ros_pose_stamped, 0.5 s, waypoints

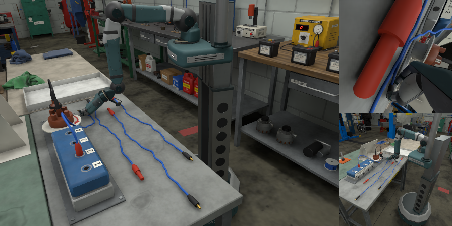R 638 14 834, 71 -54 -46, 55 83 -13, 6, tips 15 29 124, 17 54 125, 7 45 64. Base. Camera 415 1296 1414, -17 -88 -45, -98 21 -5
pose: {position: {x: 0.6380, y: 0.0142, z: 0.8335}, orientation: {x: 0.213, y: 0.827, z: -0.202, w: 0.479}}
gripper: {position: 0.0059}
thumb: {thumb_x: 0.0152, thumb_y: 0.0287, thumb_z: 0.1241}
index: {index_x: 0.0168, index_y: 0.0541, index_z: 0.1252}
middle: {middle_x: 0.0067, middle_y: 0.0451, middle_z: 0.0637}
base: {forward: 0.0000, left: 0.0000, turn_left: 0.000}

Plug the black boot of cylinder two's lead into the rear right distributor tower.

pose: {position: {x: 0.6304, y: 0.0261, z: 0.8835}, orientation: {x: 0.213, y: 0.827, z: -0.202, w: 0.480}}
gripper: {position: 0.0000}
thumb: {thumb_x: 0.0162, thumb_y: 0.0407, thumb_z: 0.1211}
index: {index_x: 0.0188, index_y: 0.0411, index_z: 0.1213}
middle: {middle_x: 0.0067, middle_y: 0.0450, middle_z: 0.0632}
